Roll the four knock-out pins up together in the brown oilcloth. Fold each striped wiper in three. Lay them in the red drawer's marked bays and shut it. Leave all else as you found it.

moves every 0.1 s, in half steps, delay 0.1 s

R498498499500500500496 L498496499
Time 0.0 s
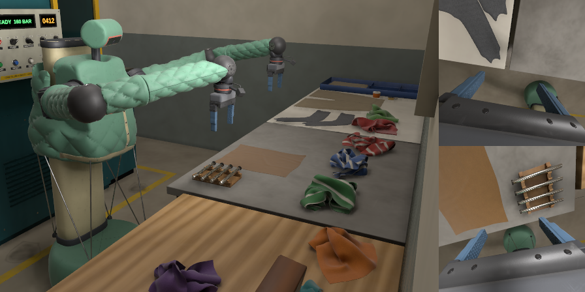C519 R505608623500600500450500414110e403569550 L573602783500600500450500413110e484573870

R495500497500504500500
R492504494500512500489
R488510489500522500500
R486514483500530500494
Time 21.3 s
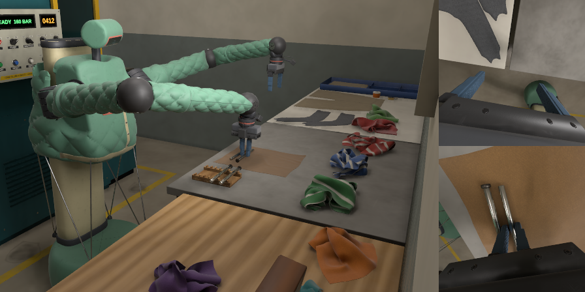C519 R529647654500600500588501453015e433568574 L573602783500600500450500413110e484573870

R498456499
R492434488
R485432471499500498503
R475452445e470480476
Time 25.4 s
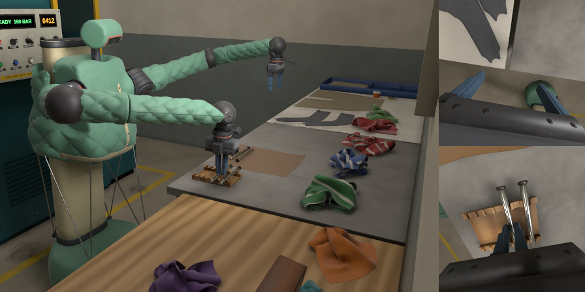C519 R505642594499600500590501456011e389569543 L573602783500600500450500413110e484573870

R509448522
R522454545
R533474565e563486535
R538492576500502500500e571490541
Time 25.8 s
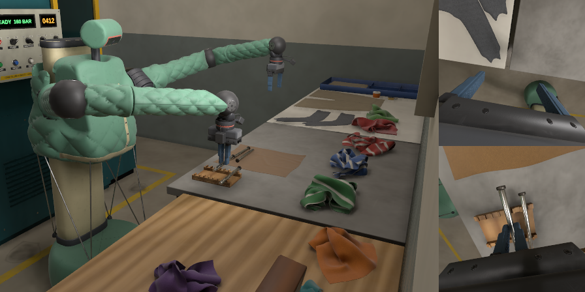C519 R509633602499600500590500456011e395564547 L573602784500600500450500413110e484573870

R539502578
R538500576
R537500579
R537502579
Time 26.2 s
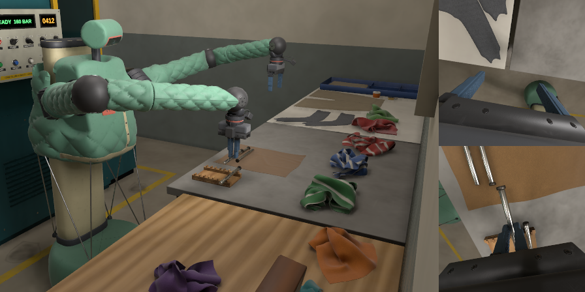C519 R517634618499600500589501455011e408563555 L573602783500600500450500414110e484573870

R539502580499502498500
R539502578
R539502580
R539500578
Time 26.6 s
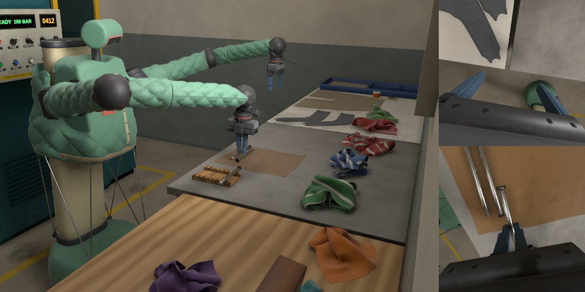C519 R526636634500600500589500454011e421563565 L573602784500600500450500413110e484573870

R538500576e567506561
R536502575e563504562
R530514564502502499500
R520526546
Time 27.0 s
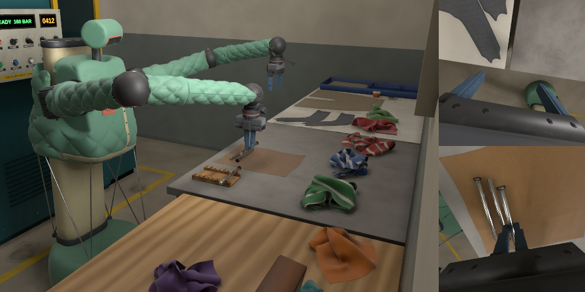C519 R534637649500600500588500453011e432563576 L573602784500600500450500413110e484573870

R510536524
R502536506
R498530499
R498520499
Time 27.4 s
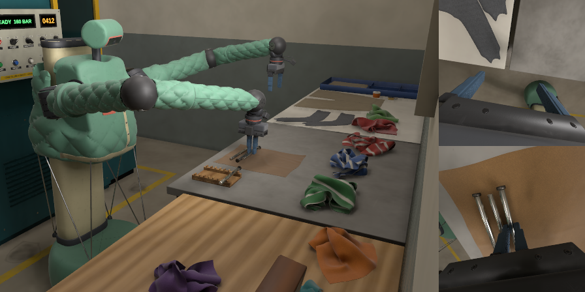C519 R536645652500600500588501453011e435568577 L573602783500600500450500413110e484573870

hold
hold
hold
hold
R498498499500500500510
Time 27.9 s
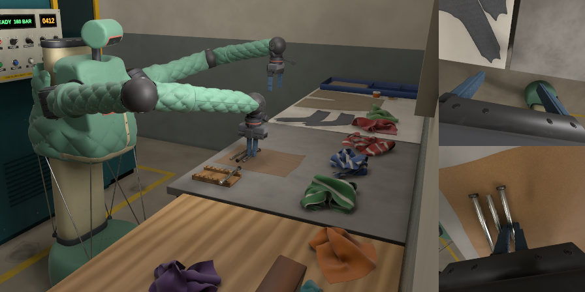C519 R536647653500600500588500453011e436568577 L573602784500600500450500413110e484573870

R498498499500500500504
hold
hold
hold
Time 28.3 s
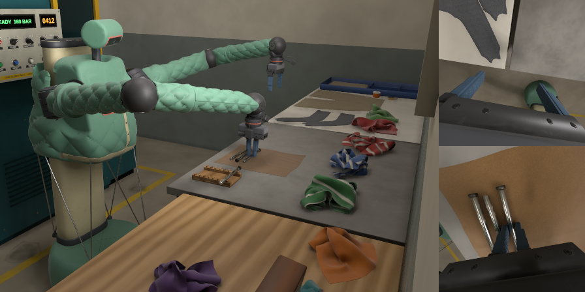C519 R536647652500600500588500453015e436568577 L573602783500600500450500413110e484573870

hold
R496476501
R496456499500498500500
R495446491499492498500
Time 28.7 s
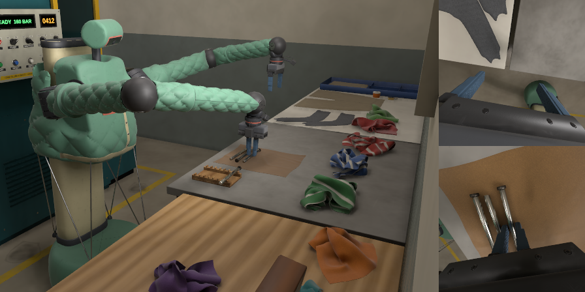C519 R536644653500600500588501453015e435568577 L573602783500600500450500413110e484573870

R493452483499482498500
R491466478500474500500
R489482476500468500500
R489492476500464500500
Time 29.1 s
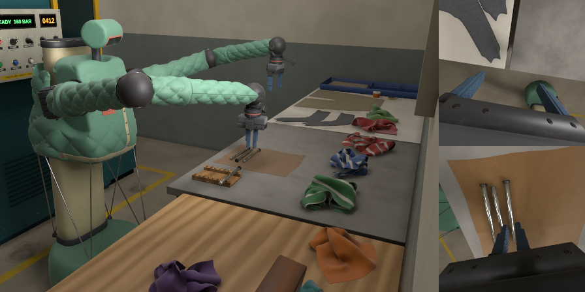C519 R534636649500600500595500469015e432564575 L573602783500600500450500413110e484573870

R488492474500462500503
R488492474500462500500
R487492473500464500500
R488492474500464500500
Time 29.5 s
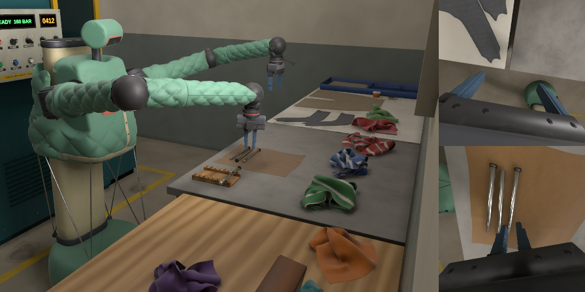C519 R532635644500600500600500495018e429566571 L573602783500600500450500413110e484573870

R487492473500464500500
R487494473500464500500
R489494472500464500500
R490492474500464500500
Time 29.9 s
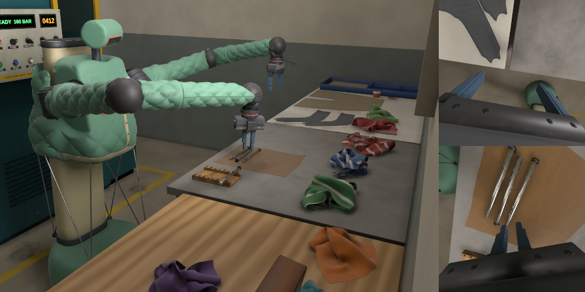C519 R531635639500600500598500518018e426567568 L573602783500600500450500413110e484573870

R488492474500464500500
R488492474500464500500
R487494473500464500500
R487494473500464500500
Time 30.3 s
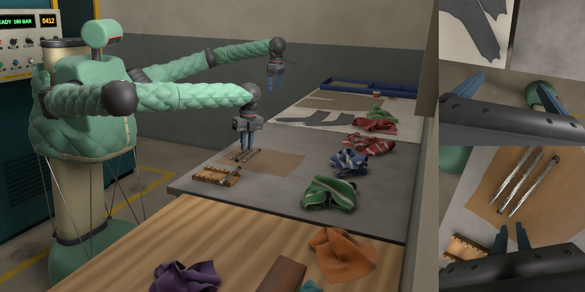C519 R529633633500600500590500543018e423568565 L573602783500600500450500413110e484573870

R487494473500464500503e494506494
R488492474500464500500
R488492474499464498500
R487494473499464498500
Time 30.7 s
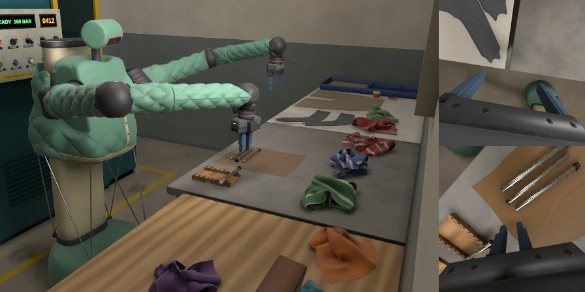C519 R526632627500600500574500567021e418569561 L573602784500600500450500413110e484573870

R487494473500464500500
R487494473500464500500
R488494474500464500500
R487494473500464500500
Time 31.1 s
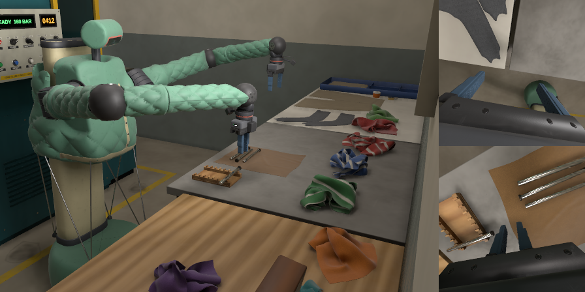C519 R525632622500600500557500582021e416570558 L573602783500600500450500413110e484573870

R489496478500466500500
R493498485500478500500
R496498493
hold
